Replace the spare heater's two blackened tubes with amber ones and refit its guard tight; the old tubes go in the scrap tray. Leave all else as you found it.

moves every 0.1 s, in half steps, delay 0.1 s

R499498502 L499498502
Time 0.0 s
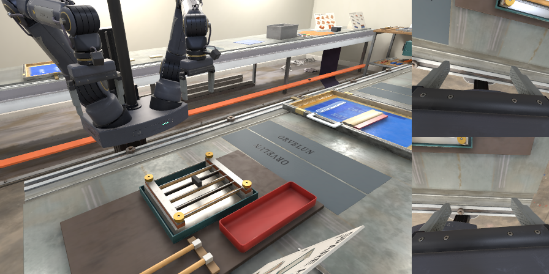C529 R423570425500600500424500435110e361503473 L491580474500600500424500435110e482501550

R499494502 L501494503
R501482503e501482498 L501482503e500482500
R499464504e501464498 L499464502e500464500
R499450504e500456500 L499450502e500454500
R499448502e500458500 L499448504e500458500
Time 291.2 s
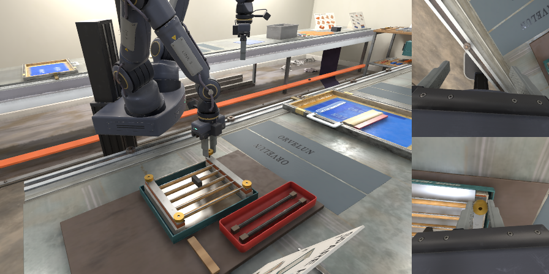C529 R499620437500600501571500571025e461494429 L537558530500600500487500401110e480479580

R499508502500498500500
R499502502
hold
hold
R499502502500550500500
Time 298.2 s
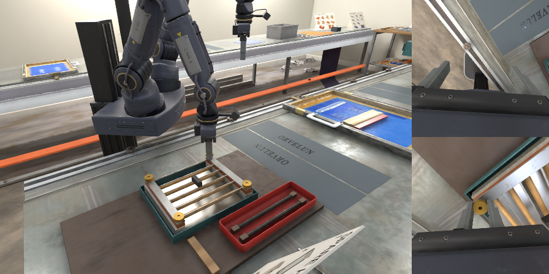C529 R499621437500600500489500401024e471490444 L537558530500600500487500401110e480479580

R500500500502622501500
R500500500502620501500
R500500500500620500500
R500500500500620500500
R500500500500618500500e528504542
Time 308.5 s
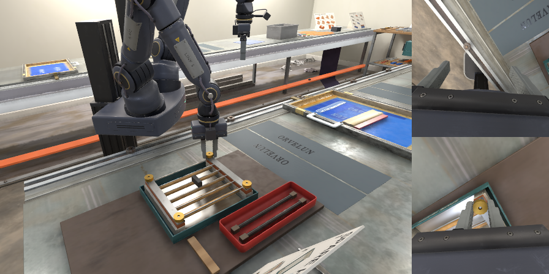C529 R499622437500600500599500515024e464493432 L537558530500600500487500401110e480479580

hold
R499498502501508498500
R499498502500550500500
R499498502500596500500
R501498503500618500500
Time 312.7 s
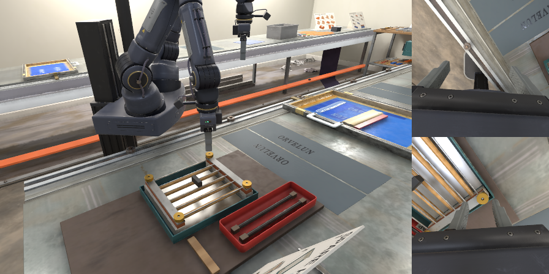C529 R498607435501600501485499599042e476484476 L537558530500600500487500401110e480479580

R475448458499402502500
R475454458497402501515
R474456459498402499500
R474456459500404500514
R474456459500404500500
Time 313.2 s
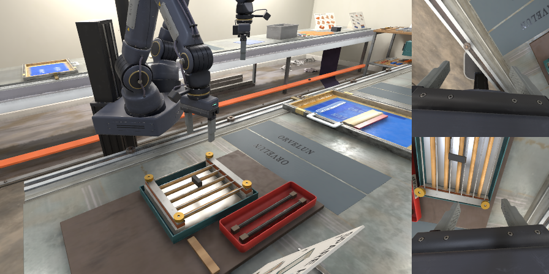C529 R491593423501600500412500548082e455477463 L537558530500600500487500401110e480479580

R476456460499402502514
R476454460497400501500
R477456461498406499508
R479464467500422500500
R484474477499442502500
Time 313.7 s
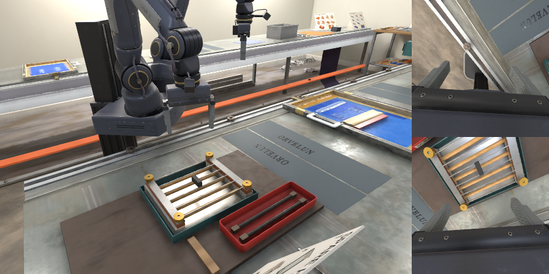C529 R485582412501600500408501462110e435477452 L537558530500600500487500401110e480479580

R492486490499470502500
hold
hold
hold
hold
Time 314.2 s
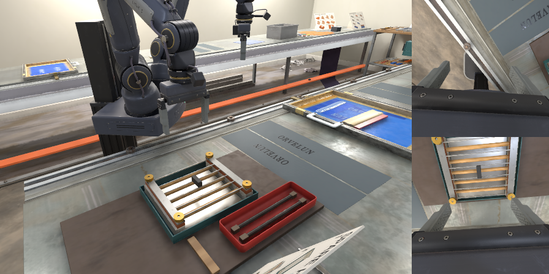C529 R484580410500600500417500445110e434477451 L537558530500600500487500401110e480479580

hold
hold
hold
hold
hold
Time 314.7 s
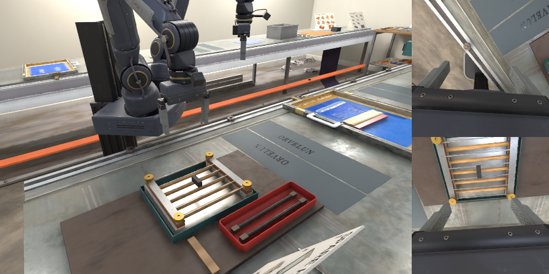C529 R484580410500600500417500445110e434477451 L537558530500600500487500401110e480479580

hold
hold
hold
hold
hold
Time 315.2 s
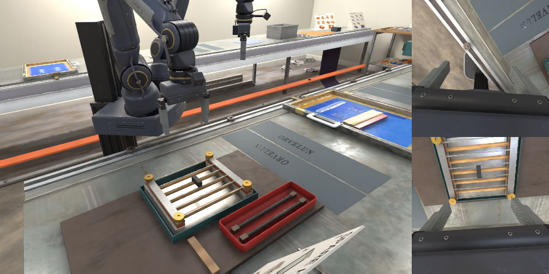C529 R484580410500600500417500445110e434477451 L537558530500600500487500401110e480479580

done
